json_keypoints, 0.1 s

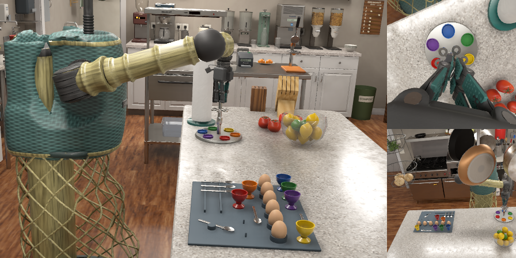R 577 275 188, -2 1 -100, 47 88 0, 6. Base. Camera 750 -1898 665, -13 95 -28, 99 15 4
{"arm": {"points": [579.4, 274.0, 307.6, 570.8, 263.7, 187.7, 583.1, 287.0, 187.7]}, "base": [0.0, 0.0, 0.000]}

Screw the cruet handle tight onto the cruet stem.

{"arm": {"points": [580.2, 274.3, 307.5, 569.1, 270.3, 187.6, 585.4, 282.1, 187.4]}, "base": [-0.1, 0.0, 0.000]}
